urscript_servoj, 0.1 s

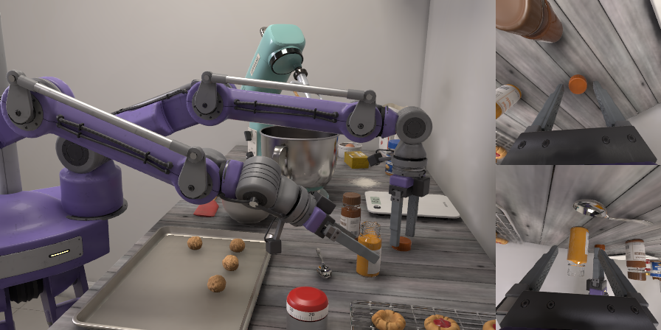R joints -44 64 107 30 39 -43, 552 500 58, 28 77 -58, -94 35 0, 80. L joints 42 66 92 4 86 -31, 523 666 28, 0 0 -100, -19 98 0, 58. Torso joints 320. Camera 1082 -109 421, -80 54 -26, 56 83 0
servoj([-0.7684, 1.1152, 1.8744, 0.5250, 0.6861, -0.7456]) # right
rq_move(0) # right
servoj([0.7338, 1.1521, 1.6021, 0.0626, 1.5005, -0.5450]) # left
rq_move(69) # left
set_torso([0.320])

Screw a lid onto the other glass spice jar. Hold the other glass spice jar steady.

servoj([-0.7758, 1.1986, 1.8375, 0.5168, 0.6810, -0.7358]) # right
servoj([0.7329, 1.1615, 1.6305, 0.0625, 1.5009, -0.5441]) # left
